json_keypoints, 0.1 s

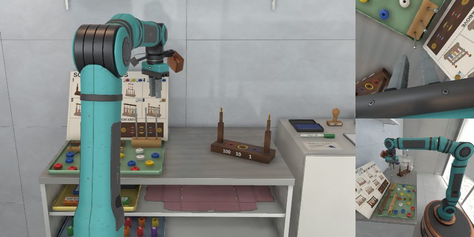R 720 79 219, 0 0 -100, 54 84 0, 22. Camera -659 -412 599, 91 27 -31, 28 -96 0
{"arm": {"points": [720.4, 79.5, 338.6, 708.8, 61.4, 218.7, 731.4, 96.7, 218.5]}}

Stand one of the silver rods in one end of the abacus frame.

{"arm": {"points": [720.7, 78.9, 300.7, 709.2, 60.8, 180.8, 731.7, 96.1, 180.6]}}
